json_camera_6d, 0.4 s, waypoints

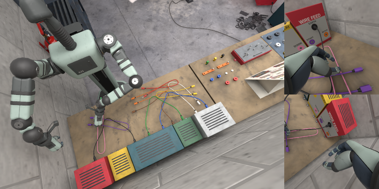R -473 266 771, -27 5 96, 48 88 9, 12, tips 12 22 104, 13 56 105, 5 37 63, -8 34 56. L -358 220 1012, -48 39 79, -19 -92 34, 12, tips 13 -22 105, 13 -57 105, 6 -36 62, -8 -34 55. Base. Camera 1092, -8 -35 -93
{"right": {"position": [-0.473, 0.266, 0.771], "rotation": [0.836, -0.481, 0.265, 0.476, 0.875, 0.089], "gripper": 0.012, "thumb": [0.012, 0.022, 0.104], "index": [0.013, 0.056, 0.105], "middle": [0.005, 0.037, 0.063], "ring": [-0.008, 0.034, 0.056]}, "left": {"position": [-0.358, 0.220, 1.012], "rotation": [-0.857, -0.010, -0.515, -0.190, -0.923, 0.335], "gripper": 0.012, "thumb": [0.013, -0.022, 0.105], "index": [0.013, -0.057, 0.105], "middle": [0.006, -0.036, 0.062], "ring": [-0.008, -0.034, 0.055]}, "base": [0.000, 0.000, 0.000]}

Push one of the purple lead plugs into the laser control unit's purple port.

{"right": {"position": [-0.474, 0.266, 0.771], "rotation": [0.835, -0.481, 0.266, 0.475, 0.875, 0.089], "gripper": 0.013, "thumb": [0.012, 0.022, 0.104], "index": [0.012, 0.057, 0.105], "middle": [0.005, 0.037, 0.063], "ring": [-0.008, 0.034, 0.056]}, "left": {"position": [-0.406, 0.234, 1.052], "rotation": [-0.874, -0.250, -0.417, 0.079, -0.919, 0.386], "gripper": 0.012, "thumb": [0.013, -0.022, 0.105], "index": [0.013, -0.057, 0.105], "middle": [0.005, -0.036, 0.062], "ring": [-0.008, -0.033, 0.056]}, "base": [0.000, 0.000, 0.000]}
